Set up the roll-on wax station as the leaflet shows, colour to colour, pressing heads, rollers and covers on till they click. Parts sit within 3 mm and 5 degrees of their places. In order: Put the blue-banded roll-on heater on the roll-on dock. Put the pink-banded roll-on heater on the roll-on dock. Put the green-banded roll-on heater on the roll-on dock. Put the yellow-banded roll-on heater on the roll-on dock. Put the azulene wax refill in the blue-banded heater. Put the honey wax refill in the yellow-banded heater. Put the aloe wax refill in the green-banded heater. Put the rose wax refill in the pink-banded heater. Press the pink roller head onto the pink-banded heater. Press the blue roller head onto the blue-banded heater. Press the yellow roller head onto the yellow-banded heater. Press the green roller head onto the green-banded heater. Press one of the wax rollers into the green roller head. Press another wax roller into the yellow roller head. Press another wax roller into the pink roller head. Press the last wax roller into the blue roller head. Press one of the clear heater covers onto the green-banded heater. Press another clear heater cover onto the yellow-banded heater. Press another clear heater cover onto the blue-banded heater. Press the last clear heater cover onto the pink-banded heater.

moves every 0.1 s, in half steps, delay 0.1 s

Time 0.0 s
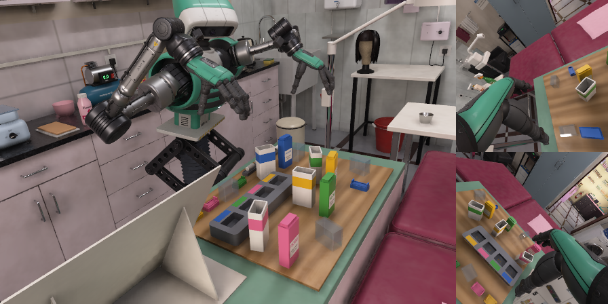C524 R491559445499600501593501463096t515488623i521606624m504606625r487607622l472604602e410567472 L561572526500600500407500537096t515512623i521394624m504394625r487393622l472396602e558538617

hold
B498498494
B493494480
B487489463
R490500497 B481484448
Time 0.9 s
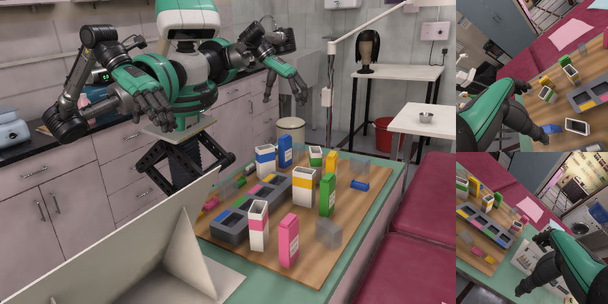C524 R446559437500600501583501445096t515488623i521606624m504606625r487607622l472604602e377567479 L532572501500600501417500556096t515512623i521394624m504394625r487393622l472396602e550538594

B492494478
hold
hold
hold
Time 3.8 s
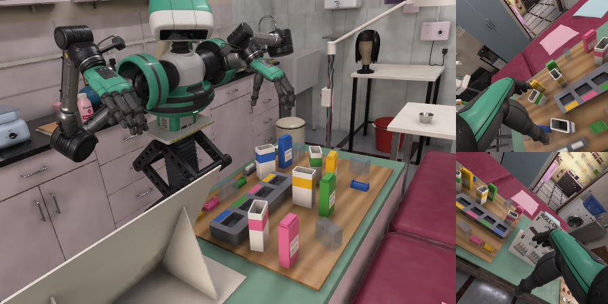C524 R435559437500600501580501441096t515488623i522605624m504606625r487597623l472600604e380581475 L524572496500600500420499560096t515512623i521394624m504394625r487393622l472396602e545538586

Ri502500500m502500500r502444453l507437475
Rr503467451l505454453
Rr502492471l503482460
Rl500499479
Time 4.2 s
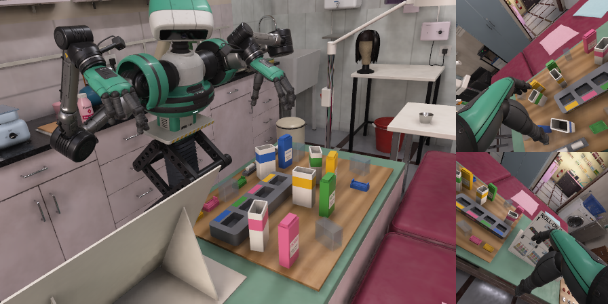C524 R435559437500600501580501441096t515488623i524605624m506606625r490540572l478538567e380581475 L524572496500600500420499560096t515512623i521394624m504394625r487393622l472396602e545538586

Rl501500496
R511502506t500505501i500492501m500495500r500501496l501501496 L503490503
R534510517500496500500t500510501i500486501m500489500e486492504 L512470508
R562518530500492500500t500511501i500486501m500488500l500501498e475480507 L531454520
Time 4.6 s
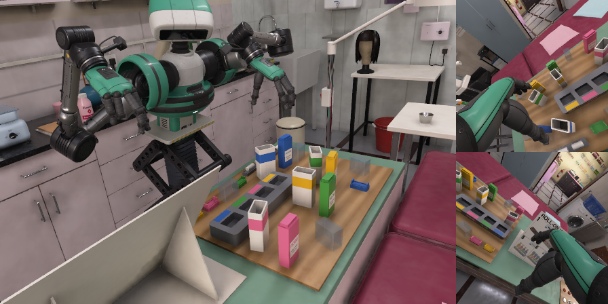C524 R438560438500600501581501441092t515492624i524597626m506602625r490540567l479539560e379580475 L525570497500600500420499560096t515512623i521394624m504394625r487393622l472396602e545537587

R582526538500490500500t500513500i500489500m500488500e480476504 L556454536
R595530544500488500500t500512500i500489500m500488500e493474496 L577458549
R600530548499488497500t500513500i500491500m500488500e499470491 L583462555
R602532549501488498500t500507500i500496500m500495500 L585464556
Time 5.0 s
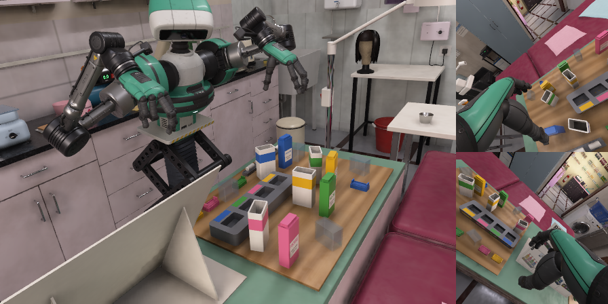C524 R454565445499600501585502447065t515506624i524585626m506588625r490540566l479539560e377576475 L537562504500600500420500560096t515512623i521394624m504394625r487393622l472396602e548536594

R601532546501488498500t500505500i500498500m500495500 L584462554
R601532546501488498500t500505500i500497500r500500499 L584464554
R601532546499486497500t500501500i500499500m500498500 L584464554
R601532546499488497500t500504500i500498500m500498500 L585464556e508496555
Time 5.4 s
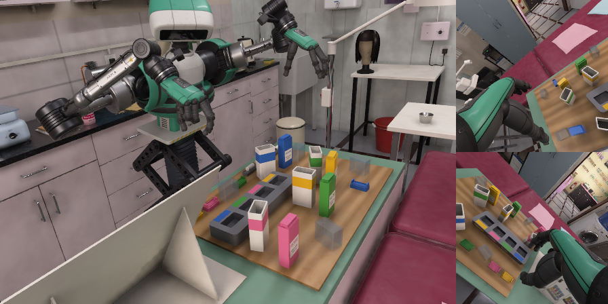C524 R475571455498600501589502455052t515513624i524580626m506582625r490540566l479539560e377562472 L555554516500600500420500560096t515512623i521394624m504394625r487393622l472396602e553536607

R599534546501488496500t500499500i500501500m500499500 L585464556e505494550
R599532546501488496500 L582464553e503496543
R601532546501488496500 L575468547498500499500e503500537
R601530546501488498500e597408499 L561478540
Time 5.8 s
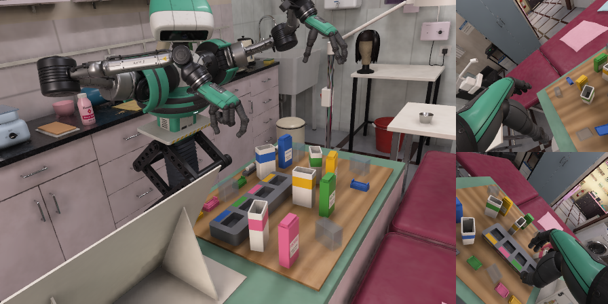C524 R498579466498600500593502464052t515513624i524581626m506581625r490540566l479539560e391528470 L574546528500600500420500560096t515512623i521394624m504394625r487393622l472396602e554536619

R601532546501486498500 L542498528
R601532546501486496500 L525510514
R603532547499488496500 L511506506
R601532546499488496500e612488504
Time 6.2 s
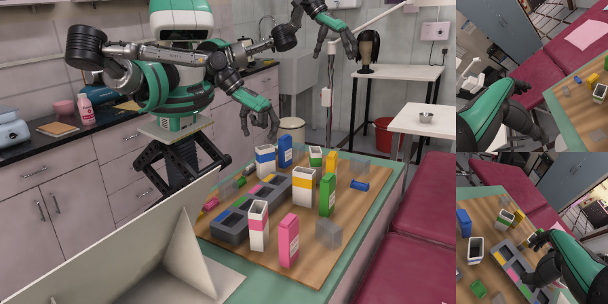C524 R519586475498600500596502472053t515513624i524581626m506581625r490540566l479539560e414516471 L580546532500600500420500560096t515512623i521394624m504394625r487393622l472396602e554537623

R602530549499488496500e606518496
R603530547501488496500e602544490
R601532546501488498500e600550496
R594528542499488497500e590552501
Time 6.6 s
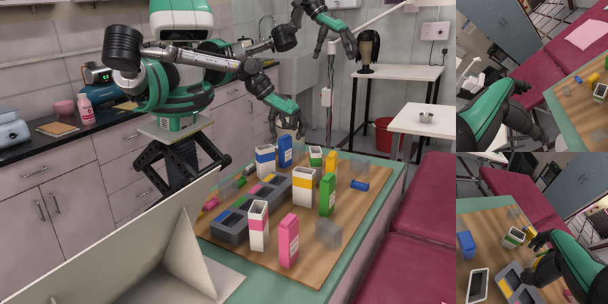C524 R537592484499600500598501480053t515513624i524581626m506581625r490540566l479539560e431520470 L580546532500600500420500560096t515512623i521394624m504394625r487393622l472396602e554537623

R580522538499490496500e572580491
R560516529499492496500e550610480 Le502500501
R534510513e528586486
Re508538494
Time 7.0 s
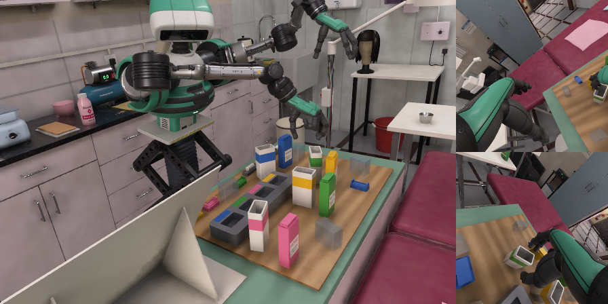C524 R552597491499600500599501487053t515513624i524581626m506581625r490540566l479539560e447536469 L580546532500600499420500560096t515512623i521394624m504394625r487393622l472396602e554537623

hold
hold
hold
R491480495500502500500
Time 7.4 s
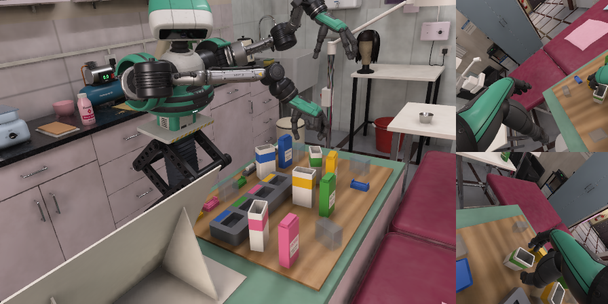C524 R553597491500600500599500486053t515513624i524581626m506581625r490540566l479539560e448541468 L580546532500600500420500560096t515512623i521394624m504394625r487393622l472396602e554536623

R474462490500506500500e472464495
R443460482500510500500e444446493
R416470474500516500500e422452488
R405472470500520500500e407476481
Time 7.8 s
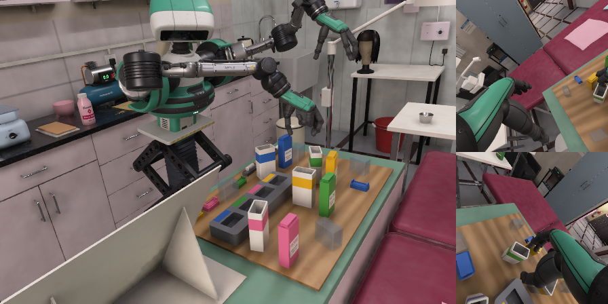C524 R545591488500600500598500481053t515513624i524581626m506581625r490540566l479539560e442535467 L580546532500600500420500560096t515512623i521394624m504394625r487393622l472396602e554537623

R398482470502520501500e405500481
R401480469502520501500
R401482467501520503500
R401480467499518502500
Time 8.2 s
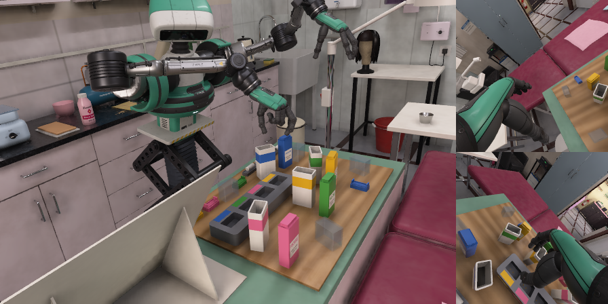C524 R524587482502600500594499467053t515513624i524581626m506581625r490540566l479539560e422532464 L580546532500600500420500560096t515512623i521394624m504394625r487393622l472396602e554537623

R399482468499518502500
R399482468499520502500
R401480469501520503500
R401480467501520503500 L500500500
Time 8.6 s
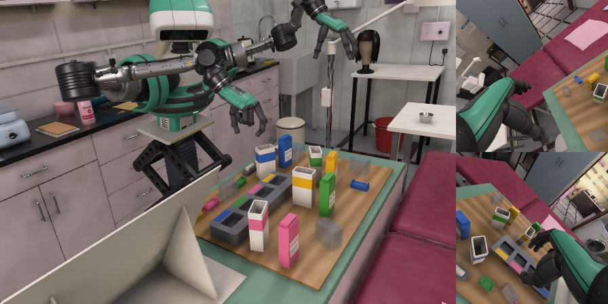C524 R504583475502600500589498454053t515513624i524581626m506581625r490540566l479539560e401537464 L580546532500600499420500560096t515512623i521394624m504394625r487393622l472396602e554537623

R401480467499520502500
R399480466499520504500
R401480467499518504500
R407484469499518502500
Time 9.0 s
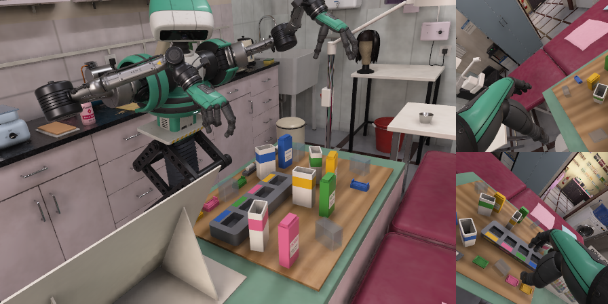C524 R480578468501600500581499441053t515513624i524581626m506581625r490540566l479539560e378553471 L580546532500600499420500560096t515512623i521394624m504394625r487393622l472396602e554537623

R418488474499516502500e449556536
R441500481501512503500
R462512486501508504500
R482512492
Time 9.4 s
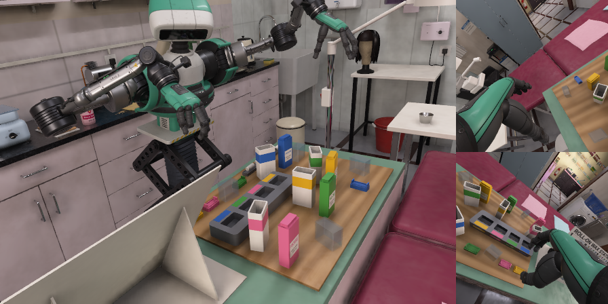C524 R468577464502600500575499434053t515513624i524581626m506581625r490540566l479539560e371562476 L580546532500600499420500560096t515512623i521394624m504394625r487393622l472396602e554536623

hold
hold
R500500500500500500500
hold
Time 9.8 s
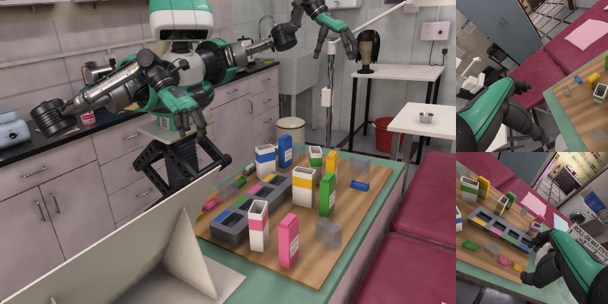C524 R467579463500600500575500434053t515513624i524581626m506581625r490540566l479539560e370564478 L580546532500600500420500560096t515512623i521394624m504394625r487393622l472396602e554536623

hold
Re505508497
Re508518496
Re510524495
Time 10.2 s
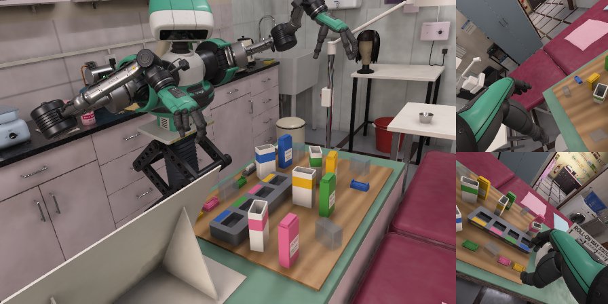C524 R467579463500600500575500434053t515513624i524581626m506581625r490540566l479539560e370566477 L580546532500600500420500560096t515512623i521394624m504394625r487393622l472396602e554537623

R498496499e512524495
Re516526495
Re516528495
R500500500e518530495
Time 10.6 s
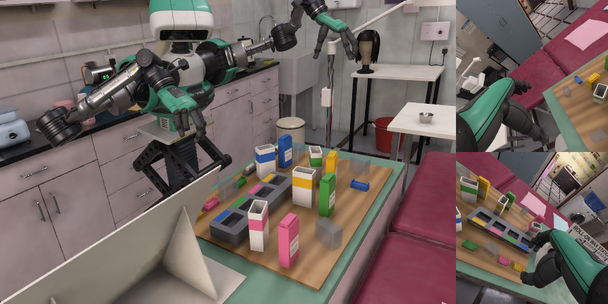C524 R467578463500600500575500434053t515513624i524581626m506581625r490540566l479539560e372570477 L580546532500600499420500560096t515512623i521394624m504394625r487393622l472396602e554537623

Re520534496
Re525536495
Re529540494
R500500500500502500500e533544496
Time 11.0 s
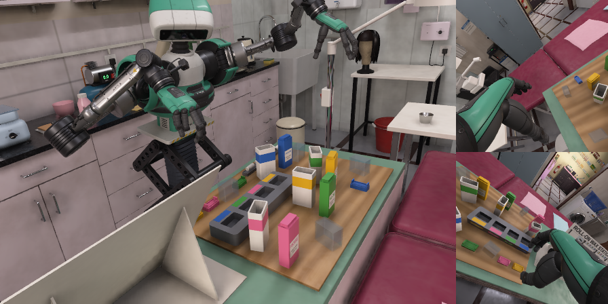C524 R467579463500600500575500434053t515513624i524581626m506581625r490540566l479539560e378579475 L580546532500600500420500560096t515512623i521394624m504394625r487393622l472396602e554537623

Re534542498
R500498500
hold
hold
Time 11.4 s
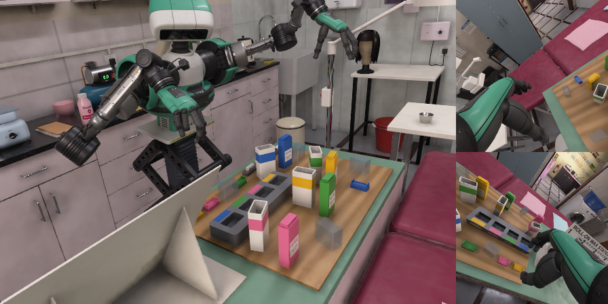C524 R467579463500600500575500433053t515513624i524581626m506581625r490540566l479539560e383584475 L580546532500600500420500560096t515512623i521394624m504394625r487393622l472396602e554536623

hold
hold
Re511514499
Re521526498
Re527530500
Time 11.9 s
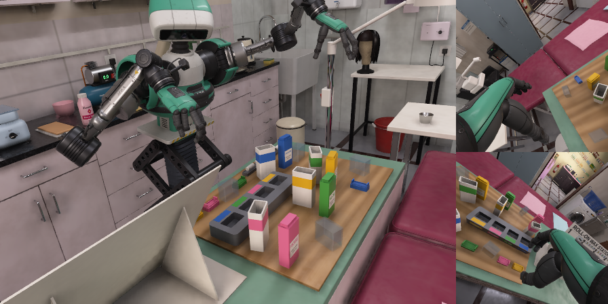C524 R467579463501600501575500433053t515513624i524581626m506581625r490540566l479539560e385586475 L580546532500600500420500560096t515512623i521394624m504394625r487393622l472396602e554537623

R512502510498502499500
R530506524498506499500e493456483
R540510532500510500500
R540510532502510501500
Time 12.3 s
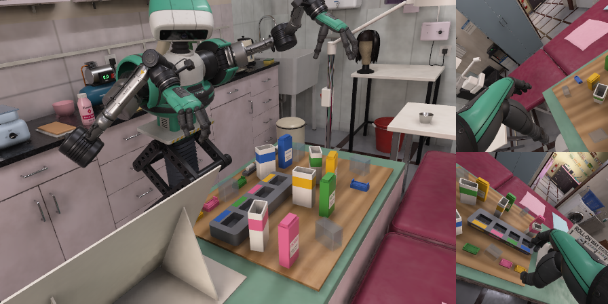C524 R471580466500600500573500431053t515513624i524581626m506581625r490540566l479539560e386585473 L580546532500600500420500560096t515512623i521394624m504394625r487393622l472396602e554537623

R538510531501510498500
R538510531501510498500
R542512532503512499500
R556514541503516499500e599524470
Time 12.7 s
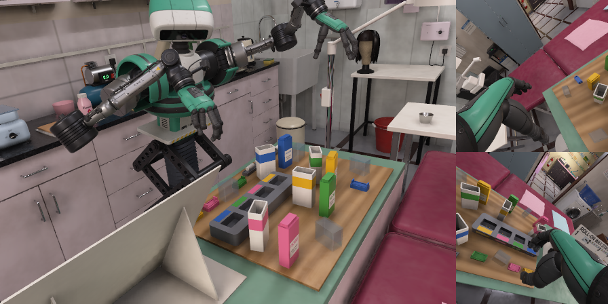C524 R479582473500600500567500426053t515513624i524581626m506581625r490540566l479539560e387571468 L580546532500600500420500560096t515512623i521394624m504394625r487393622l472396602e554537623

R572518552501518498500e630532474
R580520561500520500500e638516480
R581520563500520500500e628484486
R580520565500520500500e616450490
